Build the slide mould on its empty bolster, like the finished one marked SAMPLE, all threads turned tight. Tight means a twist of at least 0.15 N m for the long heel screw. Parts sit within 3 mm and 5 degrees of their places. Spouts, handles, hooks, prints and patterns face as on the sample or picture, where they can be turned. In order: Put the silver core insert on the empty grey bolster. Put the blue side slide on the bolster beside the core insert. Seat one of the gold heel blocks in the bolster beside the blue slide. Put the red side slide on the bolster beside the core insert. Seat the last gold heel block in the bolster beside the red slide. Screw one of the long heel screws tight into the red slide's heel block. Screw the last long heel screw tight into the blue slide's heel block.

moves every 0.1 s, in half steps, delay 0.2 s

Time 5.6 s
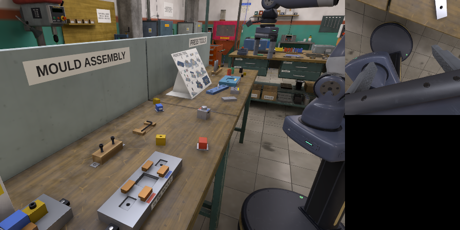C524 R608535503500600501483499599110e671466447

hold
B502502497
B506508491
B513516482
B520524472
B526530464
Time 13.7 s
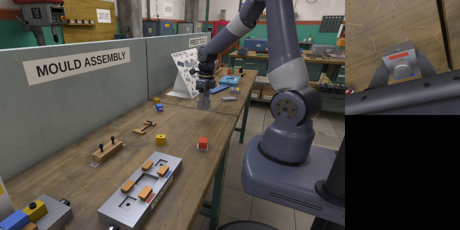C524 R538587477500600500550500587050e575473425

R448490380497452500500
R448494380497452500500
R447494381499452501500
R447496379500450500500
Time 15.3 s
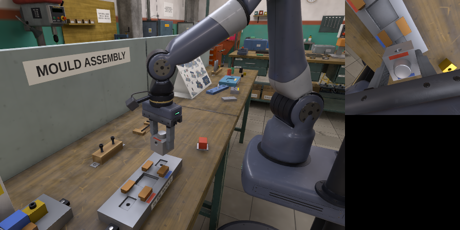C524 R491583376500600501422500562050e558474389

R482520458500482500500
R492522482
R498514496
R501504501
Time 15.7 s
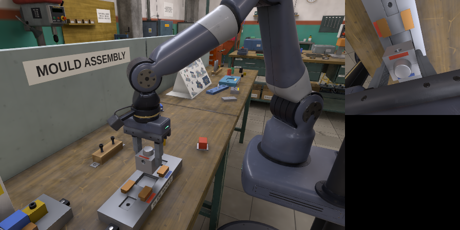C524 R484586361500600501410500544050e551479382

hold
R501494501
hold
hold
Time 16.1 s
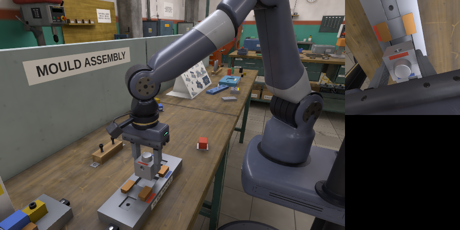C524 R483589361500600500410500543050e549480381

hold
R503494503
R502492504
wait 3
R499506499
R496516496
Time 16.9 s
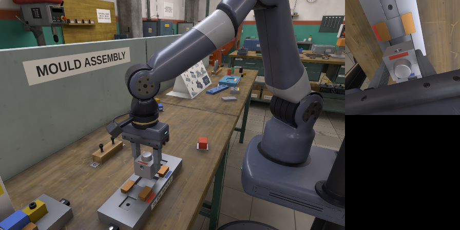C524 R483589361500600500410500543050e549480381

R497522497
R500520500
R504514501
R503506500
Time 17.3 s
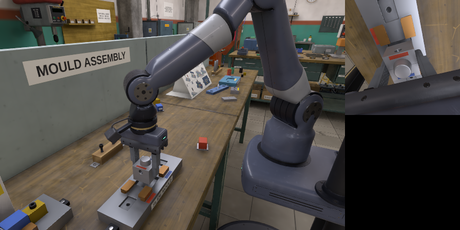C524 R482593360500600500410500543050e546482380

R501502501
R501502501
hold
hold
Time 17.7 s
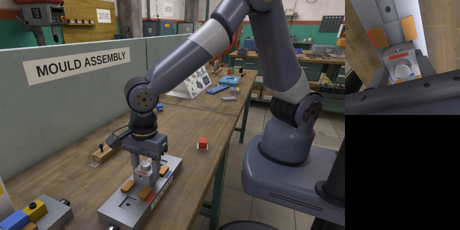C524 R482596360500600500410500543050e545483380

hold
R501506501
R501516501
R501522501
R501520501
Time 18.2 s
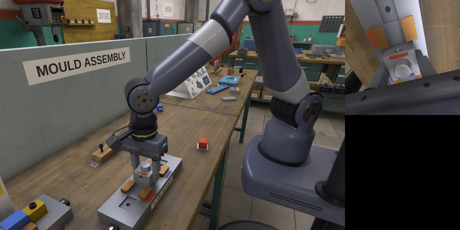C524 R482597360500600500410500543050e544483380

R501520501
R501518501
R503508503
R503498503
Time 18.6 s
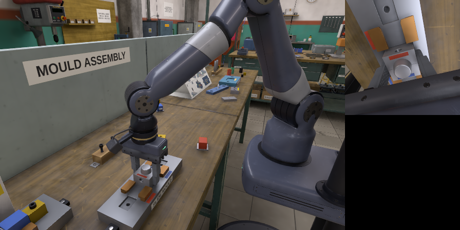C524 R482599360500600501410499543050e543484379

R503496503
hold
hold
R501500501500500500512
hold
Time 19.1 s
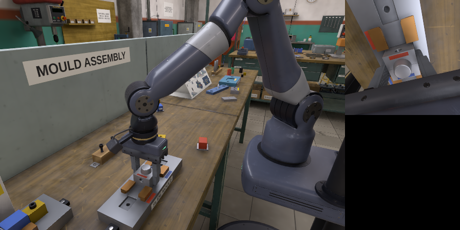C524 R482599360500600501410500543050e544484379

hold
hold
hold
hold
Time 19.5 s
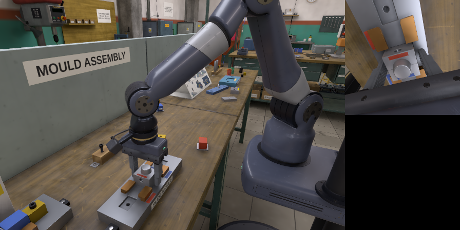C524 R482599360500600501410500543062e543484379

R501486501
R502472504
R502448516500498500500
R502434532499496499484
R502440568500490500500
R502456600500484500500
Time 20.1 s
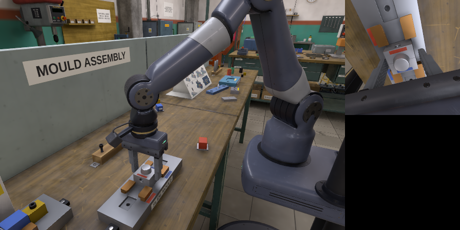C524 R482593361500600501410500543062e546482381

R499474620500480500500
R501490624500480500500
R501498624500480500500
R500500626500478500500
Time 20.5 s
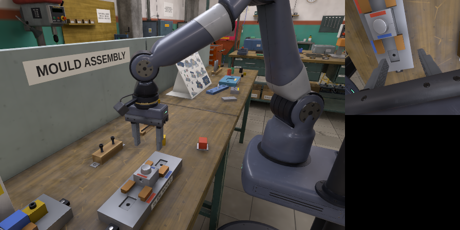C524 R482583381500600500406500533056e552477390

R500500626501478501500
R500500626501480501500
R501500624501480499500
R501500624501480499500
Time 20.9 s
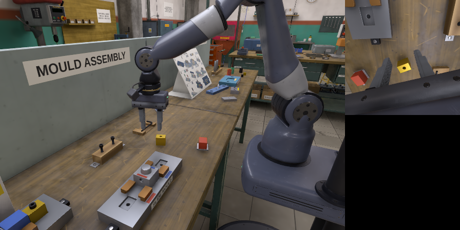C524 R482583408500600499402500517046e553477401

R499498623501480501500
R500498626501480501500
R501500624501480501500
R501500624500478500500
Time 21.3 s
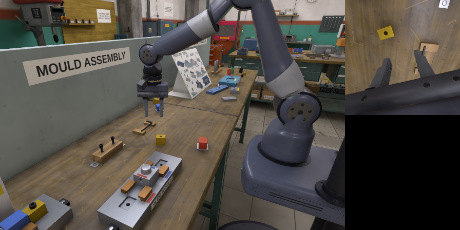C524 R482583435500600500400500503046e550479412

R500498626500478500500
R499498623501480501500
R499500623501480501500
R501500624501480501500
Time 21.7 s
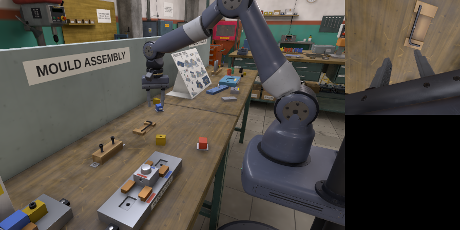C524 R482583462500600499401500487046e547485424

R501502619500480500500
R500506605500482500500
R500520582501486501500
R500530555503492500500
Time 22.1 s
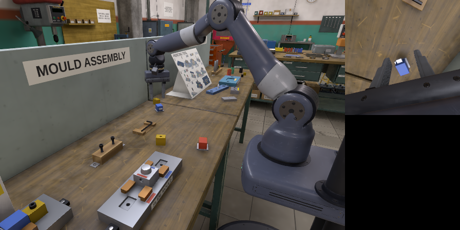C524 R482583488500600499404500472046e544495438

R501538531503496500500
R501540517501496501500
R500536508
R500528503
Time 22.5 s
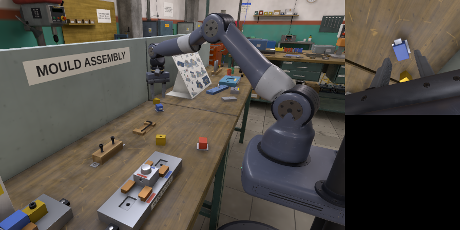C524 R482589502500600500406500465046e541504447

R503516500
hold
hold
hold
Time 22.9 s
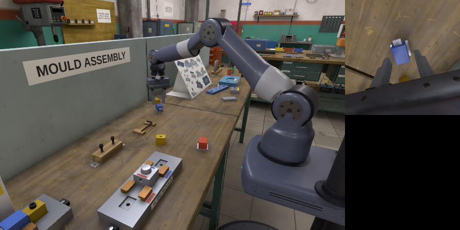C524 R482596503500600500407500464046e540507448

hold
hold
R500498497
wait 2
R501498499
